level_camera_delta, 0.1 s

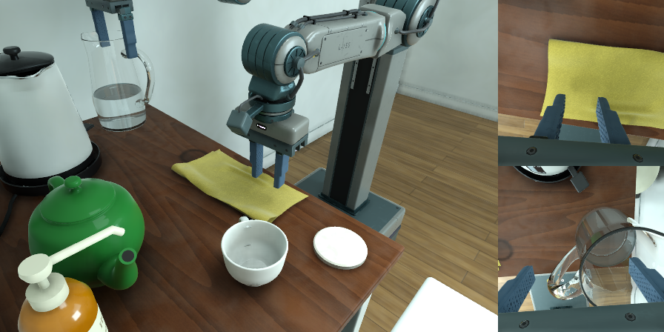R -279 195 739, 0 100 0, -71 0 71, 110. L 37 339 474, 1 100 5, -79 -2 61, 36. Camera 392, 1 56 83, 100 -1 0

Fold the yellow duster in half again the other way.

R500500500500500500500 L510502487495508501500
